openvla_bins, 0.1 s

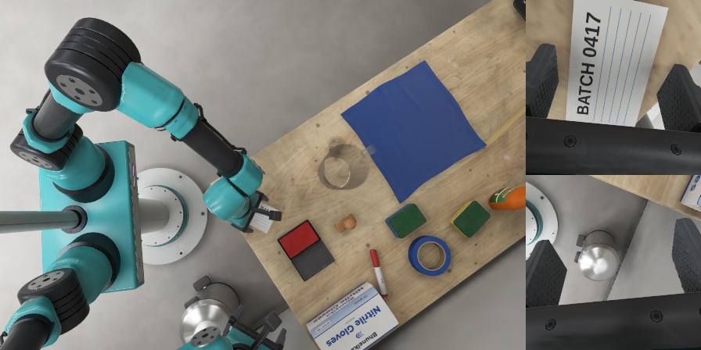R -8 335 707, 28 -17 95, 89 42 -19, 94. L -25 109 917, 34 28 90, -45 89 -11, 88. Camera 1856, 1 -11 -99

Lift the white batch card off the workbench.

128 128 128 128 128 128 255 129 128 129 128 127 128 239
